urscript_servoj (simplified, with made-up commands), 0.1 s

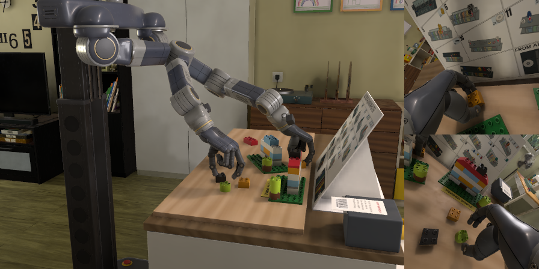R joints -53 81 118 111 -30 -54 -80, 470 -214 69, 0 0 -100, 100 -7 0, 43, tips 15 17 124, 24 76 125, 6 76 125, -10 40 66, -21 39 59. L joints -3 62 -68 40 19 -72 79, 668 54 35, 0 1 -100, -87 -50 0, 28, tips 15 -25 124, 24 -67 126, 6 -68 125, -10 -40 65, -21 -39 59. Torso joints 601. Base. Camera 716 -1287 456, -27 93 -24, 96 28 -1
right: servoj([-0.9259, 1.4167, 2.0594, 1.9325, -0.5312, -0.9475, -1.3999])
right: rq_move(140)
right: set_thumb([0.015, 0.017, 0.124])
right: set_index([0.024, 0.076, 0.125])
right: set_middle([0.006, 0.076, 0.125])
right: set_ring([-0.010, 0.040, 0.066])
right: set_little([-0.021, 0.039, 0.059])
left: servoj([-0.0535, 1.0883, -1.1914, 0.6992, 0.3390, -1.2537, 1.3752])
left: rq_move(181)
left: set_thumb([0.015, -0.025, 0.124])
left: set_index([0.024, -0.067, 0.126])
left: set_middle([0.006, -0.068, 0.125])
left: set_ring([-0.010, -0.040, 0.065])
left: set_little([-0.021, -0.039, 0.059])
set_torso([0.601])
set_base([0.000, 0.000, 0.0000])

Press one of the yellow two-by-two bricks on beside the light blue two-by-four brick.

right: rq_move(141)
right: set_index([0.025, 0.075, 0.125])
right: set_middle([0.006, 0.075, 0.125])
left: servoj([-0.0215, 1.0929, -1.1874, 0.7669, 0.3372, -1.3013, 1.3675])
left: rq_move(223)
left: set_thumb([0.017, -0.040, 0.121])
left: set_index([0.023, -0.059, 0.124])
left: set_middle([0.006, -0.062, 0.123])
left: set_ring([-0.010, -0.040, 0.063])
left: set_little([-0.020, -0.039, 0.057])
